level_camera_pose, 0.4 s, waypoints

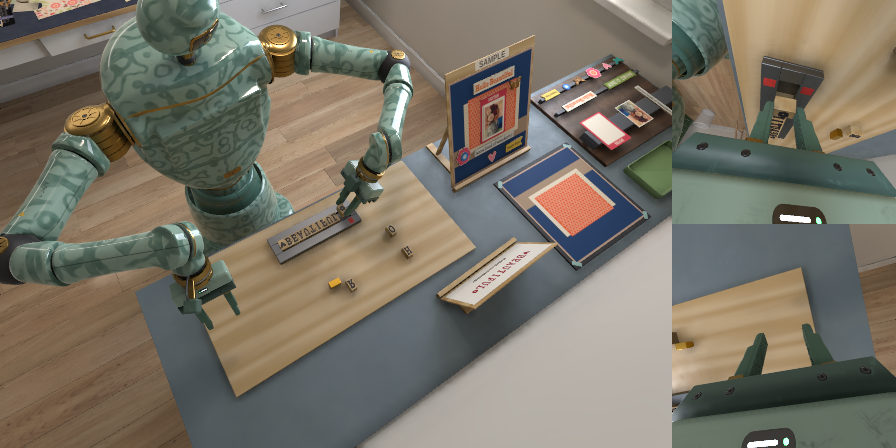R -218 780 188, 23 90 -38, -87 0 -50, 50. L 50 845 503, -41 87 -25, 52 0 -85, 29. Base. Camera 913, 3 88 47, 100 -3 0
R446695297523590462413500450050 L513711376459587475552500415029 B500500500

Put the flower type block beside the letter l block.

R445695297 L513716376459587475552500415019
